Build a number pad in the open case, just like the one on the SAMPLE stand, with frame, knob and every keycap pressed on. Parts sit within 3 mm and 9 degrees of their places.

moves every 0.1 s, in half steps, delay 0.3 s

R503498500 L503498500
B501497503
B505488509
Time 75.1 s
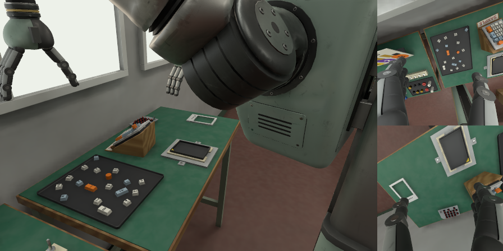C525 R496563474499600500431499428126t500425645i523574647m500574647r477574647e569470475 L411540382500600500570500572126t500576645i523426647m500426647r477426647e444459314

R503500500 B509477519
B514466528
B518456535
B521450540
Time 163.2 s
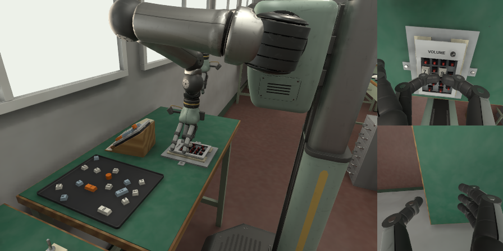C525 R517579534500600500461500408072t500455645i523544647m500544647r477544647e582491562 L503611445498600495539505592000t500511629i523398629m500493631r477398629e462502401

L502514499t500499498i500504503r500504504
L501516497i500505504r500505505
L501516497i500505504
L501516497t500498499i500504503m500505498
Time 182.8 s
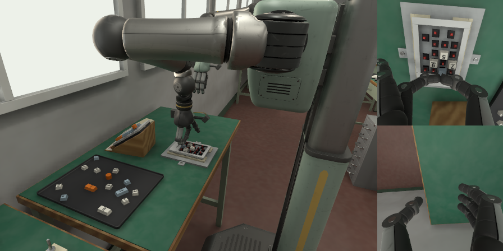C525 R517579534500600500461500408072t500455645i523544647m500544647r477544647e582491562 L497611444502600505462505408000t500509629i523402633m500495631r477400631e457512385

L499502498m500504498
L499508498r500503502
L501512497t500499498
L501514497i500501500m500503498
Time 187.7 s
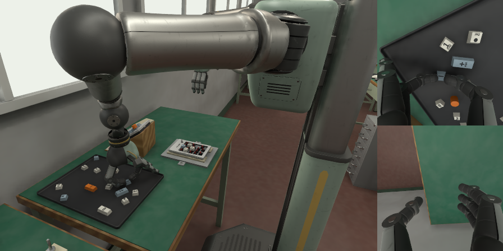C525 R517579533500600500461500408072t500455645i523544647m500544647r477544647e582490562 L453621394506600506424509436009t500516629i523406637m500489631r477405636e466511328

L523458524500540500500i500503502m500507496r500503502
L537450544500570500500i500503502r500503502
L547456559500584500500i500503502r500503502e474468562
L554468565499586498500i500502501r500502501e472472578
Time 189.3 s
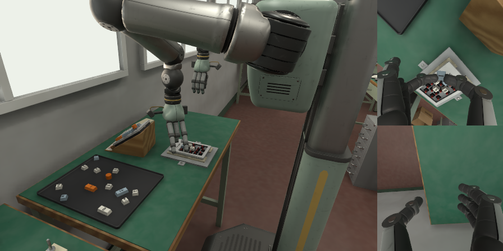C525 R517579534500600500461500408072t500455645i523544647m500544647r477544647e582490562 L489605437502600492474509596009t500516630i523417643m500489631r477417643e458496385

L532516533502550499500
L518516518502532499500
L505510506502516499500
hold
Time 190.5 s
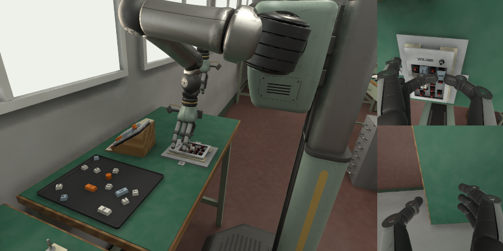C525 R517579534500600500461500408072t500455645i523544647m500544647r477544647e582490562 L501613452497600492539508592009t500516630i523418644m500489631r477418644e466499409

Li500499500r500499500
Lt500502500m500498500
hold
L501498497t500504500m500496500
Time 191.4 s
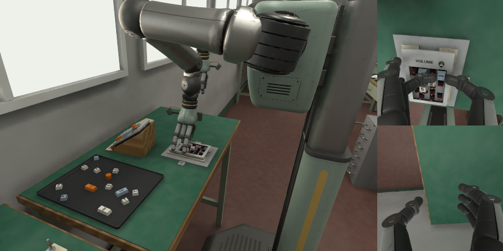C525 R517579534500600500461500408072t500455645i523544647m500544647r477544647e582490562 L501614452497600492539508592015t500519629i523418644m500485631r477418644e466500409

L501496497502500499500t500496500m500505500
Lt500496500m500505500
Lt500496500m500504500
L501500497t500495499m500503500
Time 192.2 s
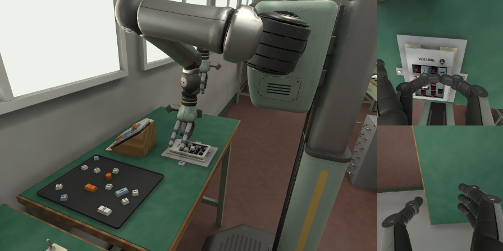C525 R517579534500600500461500408072t500455645i523544647m500544647r477544647e582490562 L501611451498600495539505592000t500509630i523398629m500494631r477397629e465499406

L501516497i500506505r500506505
L500518496t500498499m500505498r500504503
L500516496t500497499i500505504m500507497r500505503
L500514496i500505503m500507498r500506504
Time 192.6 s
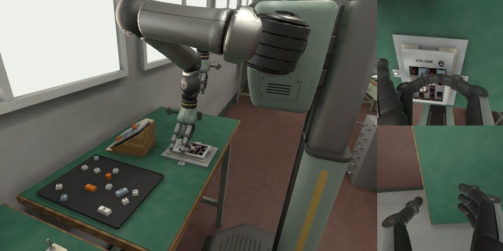C525 R517579534500600500461500408072t500455645i523544647m500544647r477544647e582490562 L501614452498600495539505592000t500508628i523403634m500495630r477402633e465501407

Lr500507504
Li500503502r500507504
L498510492i500503502
L492494484t500501501i500499499m500501500r500499499
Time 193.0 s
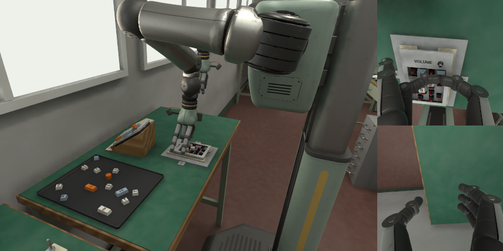C525 R517579533500600500461500408072t500455645i523544647m500544647r477544647e582490562 L501615452498600496539505592000t500508627i523408638m500495629r477408638e465501407

L481474467t500508502i500491494m500492501r500490494e490472470
L465462437t500513502i500486489m500485501r500484489e480458436
L449458414498500501500t500512502m500486501r500486490
L442468399t500508501i500493494
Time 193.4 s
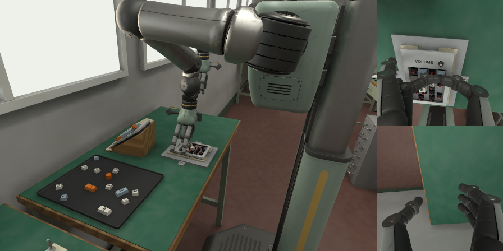C525 R517579534500600500461500408072t500455645i523544647m500544647r477544647e582491562 L501614452498600496539505592000t500508627i523412640m500495629r477415641e465501406

L438476397t500504500
L439486398498502501500r500499499
L437490399
L439494398e504512371
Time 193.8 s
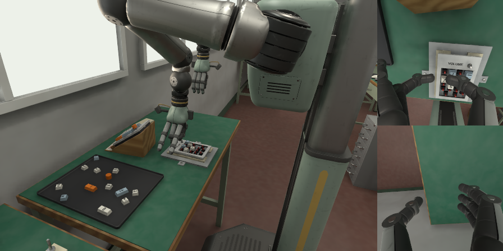C525 R517579533500600500461500408072t500455645i523544647m500544647r477544647e582490562 L490607435498600495539506592021t500520630i523399630m500481631r477398630e460492387

L438496397497500499500r500499499e512518369
L437500395497502499500r500498498e522522371
L437502395e531530378
L438508397
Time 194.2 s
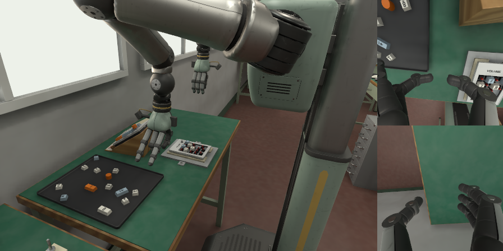C525 R517579534500600500461500408072t500455645i523544647m500544647r477544647e582490562 L476604413497600494540506591024t500522629i523398629m500480631r477399631e459491360

L439510398
L437514399498502501500
L441520402e542536426
L445526411
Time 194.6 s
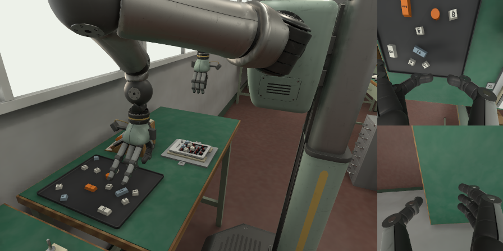C525 R517579533500600500461500408072t500455645i523544647m500544647r477544647e582491562 L462605390497600494541507591024t500522629i523398629m500480631r477399631e465496332

L454532425
L469532451e514530480
L485526474497502504500e504524494
L497514490e498510501
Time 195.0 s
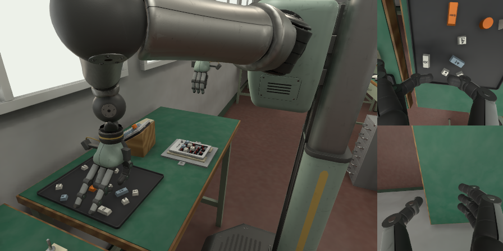C525 R517578533500600500461500408072t500455645i523544647m500544647r477544647e582490562 L449610369497600493542507591024t500522629i523398629m500480631r477399631e475503315

Le497500504
hold
hold
hold
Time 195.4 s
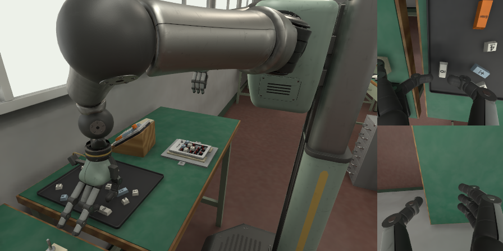C525 R517578533500600500461500408072t500455645i523544647m500544647r477544647e582490562 L444616362496600492543509590024t500522629i523398629m500480631r477399631e477507312

hold
L499512503
L499524503t500498500m500502500r500498498e491516509
L501522502t500495500m500505500e493518508
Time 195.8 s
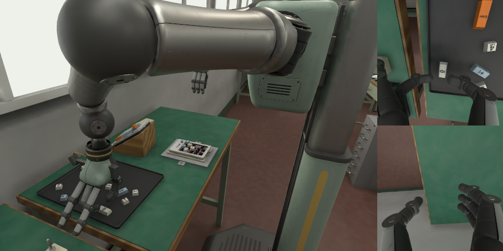C525 R517579533500600500461500408072t500455645i523544647m500544647r477544647e582491562 L444615362496600492543509590024t500522629i523398629m500480631r477399631e477507312

L500514500m500505500
L500506500t500496500m500505500
Lt500497500m500505500
Lt500497500m500505500
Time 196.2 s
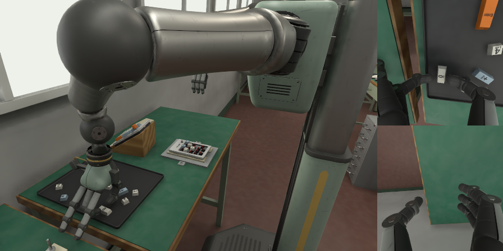C525 R517579533500600500461500408072t500455645i523544647m500544647r477544647e582491562 L444620363496600492543509590019t500520629i523398629m500482631r477400631e476509313

Lt500497500m500505500
Lt500496500m500505500
Lt500500499m500501499
Lt500499498i500502501m500504497r500499499
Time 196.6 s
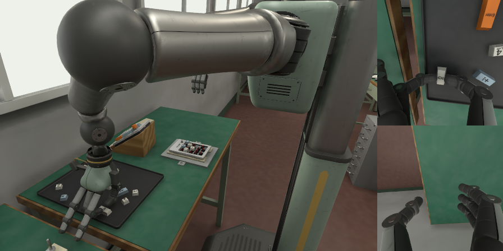C525 R517579533500600500461500408072t500455645i523544647m500544647r477544647e582491562 L444620363496600492543509590010t500516629i523398629m500488631r477400631e476510313

Lt500498497i500506505m500506496r500502502
Lt500497498i500506505r500504503
L502496499t500496498i500506505m500506497r500506505
L503492501i500506505r500506505
L507478505500502500500i500507505r500507505
L519462515500508500500i500507504
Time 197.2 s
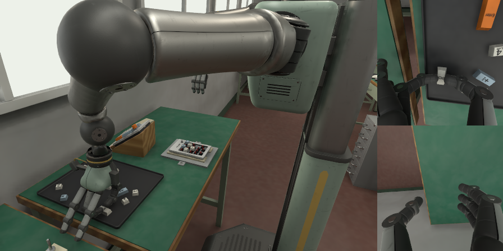C525 R517579533500600500461500408072t500455645i523544647m500544647r477544647e582491562 L444620363496600492542509590009t500516629i523402633m500489630r477402633e476510313

L543452543500526500500i500507504r500504503
L570450570499546498500i500507504r500504503
L586458585499554498500i500507504
L589470590500554500500i500507504r500501500e458478561
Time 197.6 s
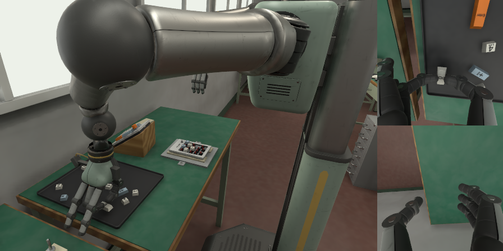C525 R517579533500600500461500408072t500455645i523544647m500544647r477544647e582491562 L445616364496600492545509589009t500516629i523410638m500489630r477409639e476509312

L590480592500556500500i500507503e449480583
L589486590499556498500e447484595
L591492589499556498500e447488615
L591494589500556500500
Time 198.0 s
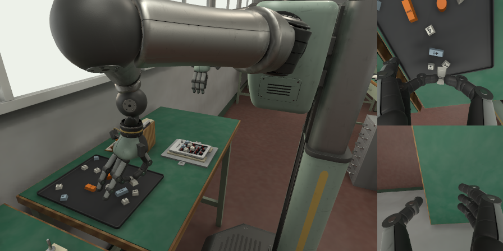C525 R517579533500600500461500408072t500455645i523544647m500544647r477544647e582491562 L460608379494600494571509570009t500516629i523417642m500489630r477413641e471504320

L592496593502554499500e464478654
L591500591501554497500e479476662
L589502590499556498500e495496663
L588506588500554500500e507508655
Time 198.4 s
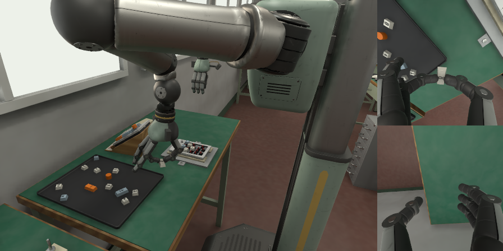C525 R517579533500600500461500408072t500455645i523544647m500544647r477544647e582490562 L482605402491600497595510529009t500516629i523422645m500489630r477416643e459502346

L583512584502552499500
L573516571502544499500
L551518550502532499500
L529516528500522500500
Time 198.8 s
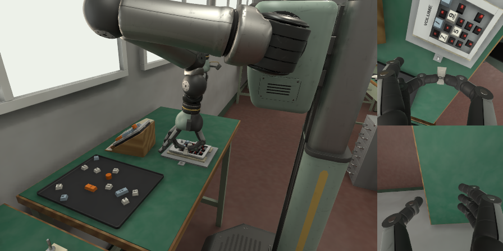C525 R517579534500600500461500408072t500455645i523544647m500544647r477544647e582490562 L499605420491600500599509493009t500516629i523423645m500489630r477417643e458499383

L513510509
L504504500
L501500497502500499500
hold
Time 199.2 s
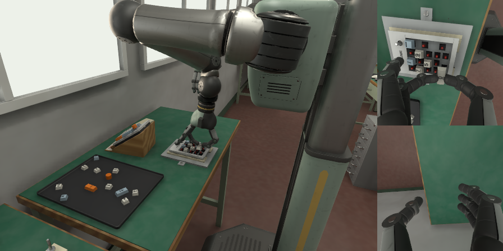C525 R517579534500600500461500408072t500455645i523544647m500544647r477544647e582490562 L513609434492600503592509463009t500516629i523423645m500489630r477417643e462504402

hold
L503506496
L505514496
L503518496
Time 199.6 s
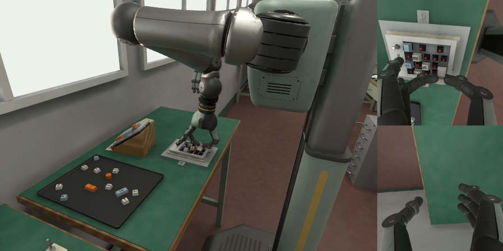C525 R517579533500600500461500408072t500455645i523544647m500544647r477544647e582490562 L513610434492600503592509462009t500516629i523423645m500489630r477417643e462505402

L501514497m500505498r500496497
L501508497t500499499m500502499r500498499
L501504497t500501500m500499500r500499500
hold
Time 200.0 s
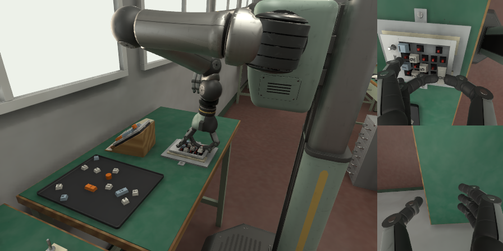C525 R517579534500600500461500408072t500455645i523544647m500544647r477544647e582490562 L514613434492600503592509462009t500516629i523423645m500489630r477417643e463507403

Lt500502500m500497500
Lt500502500
L501498497t500503500i500496498m500495500r500497498
L501492497t500501500
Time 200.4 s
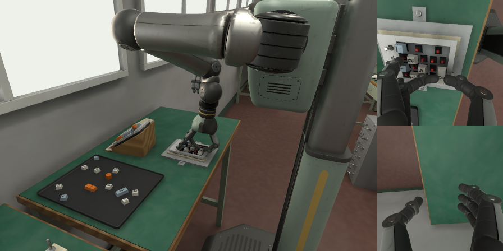C525 R517579534500600500461500408072t500455645i523544647m500544647r477544647e582490562 L514614434492600503592509462008t500516629i523422644m500490630r477416643e463508403

L501486497t500497500i500476484m500501501r500484488
L499484498498500496500t500493500i500478486m500504501r500483487
L497486499496500493500t500494500
L500490500t500495500m500505500
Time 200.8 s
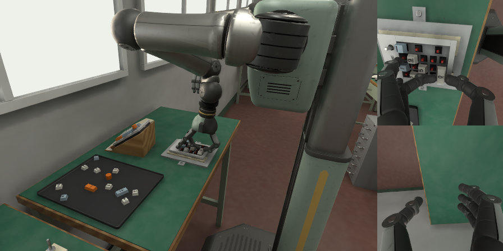C525 R517579534500600500461500408072t500455645i523544647m500544647r477544647e582490562 L514613434492600503592509462015t500518629i523419643m500486630r477415642e463508403

Lt500496500m500505500
Lm500505500
L501500497t500496500m500505500
Lt500496500
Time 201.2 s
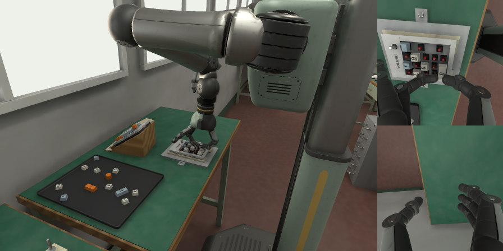C525 R517579534500600500461500408072t500455645i523544647m500544647r477544647e582490562 L513611434495600502592505462005t500513629i523397629m500489631r477399630e462506400

Lt500496500
L500500496t500499499i500501501m500504498r500501501
Lt500498498i500503503m500505497r500505504
Li500505504r500506505
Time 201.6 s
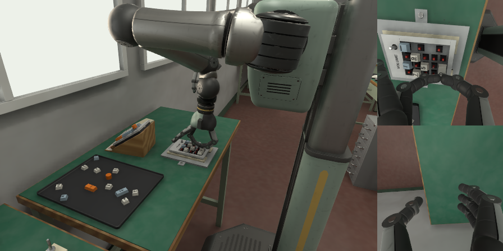C525 R517579534500600500461500408072t500455645i523544647m500544647r477544647e582490562 L513611434495600502592505462000t500509629i523397629m500494631r477398629e462506400

Li500505504r500506505
Lr500506504
Li500505503r500505504
L501502497t500499499i500505504r500504503
